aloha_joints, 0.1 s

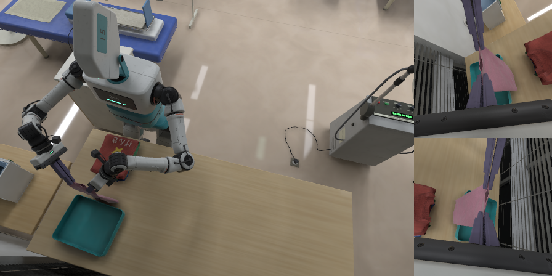R joints 70 29 -45 102 -108 86 -39, 547 -34 1080, 39 54 -75, 88 2 47, 3. L joints 66 32 -40 104 -107 86 -41, 549 65 1078, 40 -55 -73, -88 -1 -47, 3. Torso joints 351. Base. Camera 650 605 2100, -44 -13 -89, -32 95 2
[1.159, 0.563, -0.698, 1.811, -1.863, 1.502, -0.719, 0.02, 1.230, 0.500, -0.784, 1.783, -1.884, 1.500, -0.674, 0.02, 0.351, 0.000, 0.000, 0.000]

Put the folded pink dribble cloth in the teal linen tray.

[1.161, 0.540, -0.716, 1.719, -1.895, 1.448, -0.798, 0.00, 1.233, 0.476, -0.802, 1.689, -1.913, 1.448, -0.754, 0.00, 0.351, 0.000, 0.000, 0.000]
